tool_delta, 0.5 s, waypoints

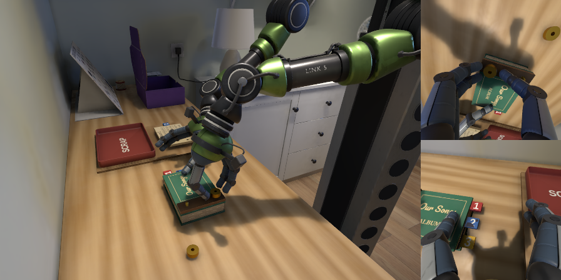R -98 371 588, -70 56 -45, -59 -9 80, 119, tips 0 -69 145, 12 68 147, -12 68 147. L 15 359 435, 6 100 5, -81 8 -58, 29, tips 0 24 145, 12 -23 146, -12 -22 146. Base. Camera 423, 1 47 88, 100 -2 0

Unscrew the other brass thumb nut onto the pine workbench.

R490500503498498495497t500504501i500500500m500500500 L501502501499501514499t500497500i500503500m500503500 B500500500
